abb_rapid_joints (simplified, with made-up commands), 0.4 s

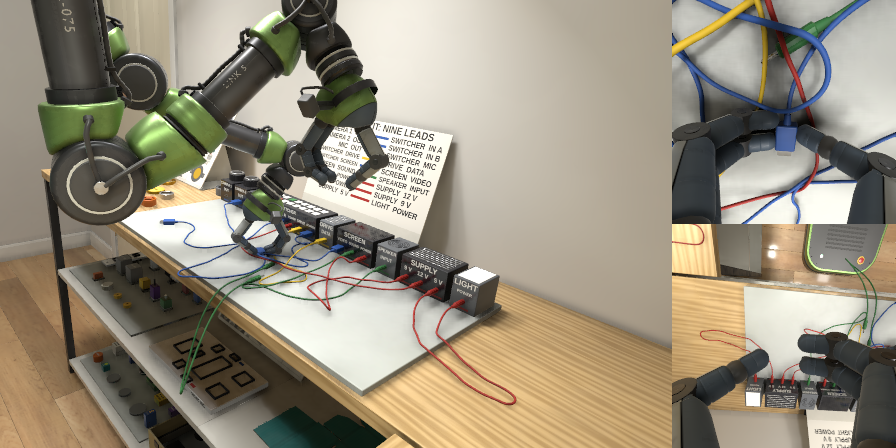R joints 16 -3 137 -37 -109 -138, 371 -371 277, -1 1 -100, -19 98 1, 25, tips 0 -22 130, 12 20 131, -12 21 131. L joints -28 35 37 5 -112 7, 506 -12 13, -1 0 -100, -93 36 1, 15, tips 0 19 129, 12 -13 131, -12 -14 131. Torso joints 775. Base. Camera -99 -831 447, 68 66 -33, 71 -70 7
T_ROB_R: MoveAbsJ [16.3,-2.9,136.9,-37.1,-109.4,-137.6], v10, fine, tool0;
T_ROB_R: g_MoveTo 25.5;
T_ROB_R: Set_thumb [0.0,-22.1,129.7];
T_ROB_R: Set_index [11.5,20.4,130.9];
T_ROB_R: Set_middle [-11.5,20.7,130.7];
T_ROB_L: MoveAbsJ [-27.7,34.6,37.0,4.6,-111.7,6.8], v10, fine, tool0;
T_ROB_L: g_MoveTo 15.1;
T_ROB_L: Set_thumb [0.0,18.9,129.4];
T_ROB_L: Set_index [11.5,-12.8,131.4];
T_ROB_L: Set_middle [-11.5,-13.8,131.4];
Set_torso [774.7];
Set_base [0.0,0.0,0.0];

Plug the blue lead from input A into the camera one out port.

T_ROB_R: MoveAbsJ [16.4,-2.9,136.9,-37.1,-109.4,-137.6], v10, fine, tool0;
T_ROB_R: g_MoveTo 25.4;
T_ROB_R: Set_thumb [0.0,-21.8,129.6];
T_ROB_R: Set_index [11.5,20.3,131.0];
T_ROB_R: Set_middle [-11.5,20.8,130.6];
T_ROB_L: MoveAbsJ [-27.8,34.8,36.2,4.6,-110.6,6.8], v10, fine, tool0;
T_ROB_L: g_MoveTo 0.0;
T_ROB_L: Set_thumb [0.0,1.1,118.7];
T_ROB_L: Set_index [11.5,-0.1,123.7];
T_ROB_L: Set_middle [-11.5,-0.9,123.7];
Set_base [0.1,-0.1,0.0];
